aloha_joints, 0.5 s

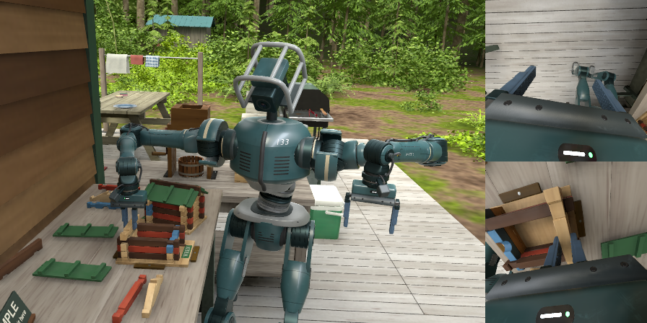R joints 76 90 -83 121 -93 84 17, 337 -400 100, 0 0 -100, 25 -97 0, 18. L joints 142 76 -127 117 106 -97 38, 362 357 238, 0 0 -100, 0 -100 0, 110. Torso joints 385. Base. Camera 1470 300 722, -92 -26 -29, -28 96 4
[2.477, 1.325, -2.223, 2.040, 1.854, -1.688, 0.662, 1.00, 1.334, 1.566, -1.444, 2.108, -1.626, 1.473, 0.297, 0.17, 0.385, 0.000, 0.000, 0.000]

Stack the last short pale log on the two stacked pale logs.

[2.477, 1.324, -2.223, 2.039, 1.854, -1.687, 0.663, 1.00, 1.307, 1.559, -1.463, 2.101, -1.650, 1.434, 0.298, 0.00, 0.385, 0.000, 0.000, 0.000]
